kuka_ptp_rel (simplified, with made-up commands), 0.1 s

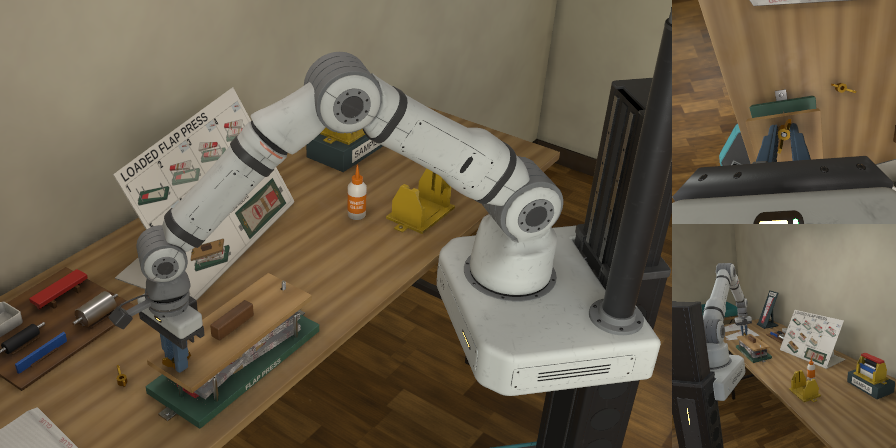R joints -7 47 87 -1 45 -30, 664 73 903, 0 -1 -100, 61 -79 1, 16. Torso joints 547. Base. Camera 587 1209 1943, -14 -81 -57, -99 17 0

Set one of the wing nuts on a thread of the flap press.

PTP_REL {A1 -0.05, A2 0.16, A3 -0.33, A4 0.13, A5 0.44, A6 0.25}
GRIP(0.1)
